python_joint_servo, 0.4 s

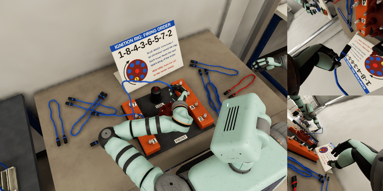R joints -7 76 28 82 -53 92 72, 411 -475 213, 37 58 -72, 35 63 69, 22, tips 13 22 105, 20 57 106, 5 57 105. L joints 83 41 -63 138 40 -103 32, 469 -10 261, 96 15 -24, -17 99 -4, 3, tips 14 -33 104, 20 -50 105, 5 -47 104. Torso joints 207. Base. Camera 2 338 1052, 52 -23 -83, -44 -90 -3
right.servo_j([-0.122, 1.334, 0.483, 1.427, -0.928, 1.612, 1.248])
right.gripper.move(0.022)
right.move_thumb(0.013, 0.022, 0.105)
right.move_index(0.020, 0.057, 0.106)
right.move_middle(0.005, 0.057, 0.105)
left.servo_j([1.445, 0.707, -1.104, 2.400, 0.697, -1.803, 0.565])
left.gripper.move(0.003)
left.move_thumb(0.014, -0.033, 0.104)
left.move_index(0.020, -0.050, 0.105)
left.move_middle(0.005, -0.047, 0.104)
torso.move(0.207)
base.move(0.000, 0.000, 0.000)

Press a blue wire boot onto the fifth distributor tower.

right.servo_j([-0.123, 1.334, 0.484, 1.428, -0.928, 1.611, 1.249])
right.move_index(0.020, 0.056, 0.106)
left.servo_j([1.372, 0.584, -1.313, 2.315, 0.408, -1.944, 0.543])
left.gripper.move(0.000)
left.move_thumb(0.014, -0.048, 0.097)
left.move_index(0.018, -0.042, 0.103)
left.move_middle(0.005, -0.041, 0.101)
